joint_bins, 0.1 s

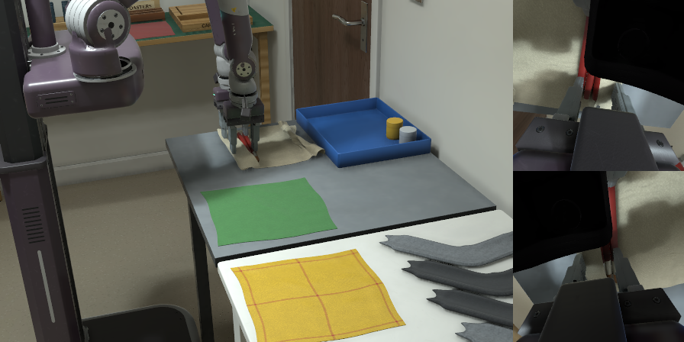R joints -24 54 25 93 35 9 -101, 384 -23 26, -3 8 -100, 100 1 -3, 46. L joints -15 40 50 81 29 10 -103, 385 82 25, -1 -8 -100, -100 0 1, 47. Torso joints 800. Base. Camera 21 -1671 766, 21 88 -43, 97 -25 -5

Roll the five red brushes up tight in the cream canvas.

127 127 130 128 130 127 127 135 128 128 128 128 128 130 128 140 128 128 128 128
